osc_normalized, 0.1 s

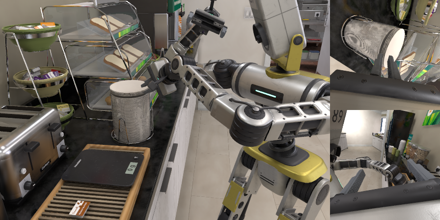R 177 -216 439, 73 67 -7, 64 -66 38, 110. L 347 -333 227, 15 -82 -55, 9 -54 84, 15. Camera 845 492 562, -53 -75 -40, -82 58 -1

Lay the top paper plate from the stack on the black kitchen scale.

[0.000, 0.000, 0.000, 0.000, 0.000, 0.000, -1.00, 0.004, -0.032, -0.003, 0.000, 0.000, 0.000, 0.73]
